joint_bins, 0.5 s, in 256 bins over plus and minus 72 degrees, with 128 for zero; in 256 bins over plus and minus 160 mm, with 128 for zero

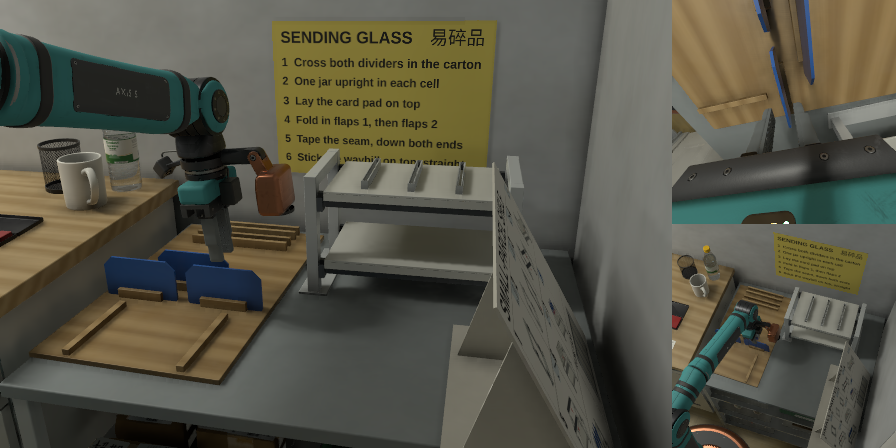R joints -20 -1 106 -6 74 86, 619 174 111, 4 -9 -99, 91 42 0, 26. Base. Camera 33 -552 509, 71 60 -36, 64 -77 -2

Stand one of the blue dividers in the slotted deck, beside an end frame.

128 129 134 128 121 129 61 128 128 128
